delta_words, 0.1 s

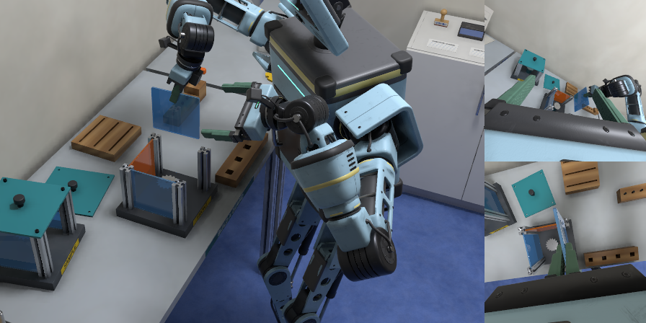R -152 1003 1548, -31 94 11, 34 0 94, 5. L -25 795 1179, -84 29 46, 33 -39 86, 110. Base. Camera 1325, 2 62 78, 100 -3 0

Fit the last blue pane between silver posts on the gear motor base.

R right 7 down 14 near 5 cw 2 close 5 L away 1 tipaway 0 B500500500
